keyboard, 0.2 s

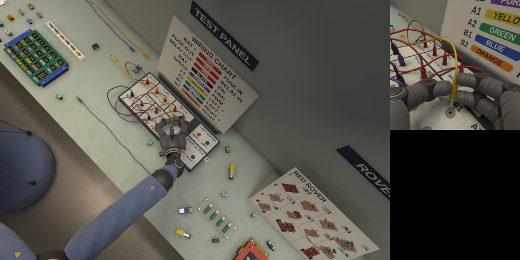R 80 1199 420, -1 43 91, 100 -7 5, 4, tips 0 -15 158, 15 10 160, -15 12 160. Base. Camera 1277, 14 94 30, 99 -15 0

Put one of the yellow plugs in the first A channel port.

> d1 f3 s2 x4
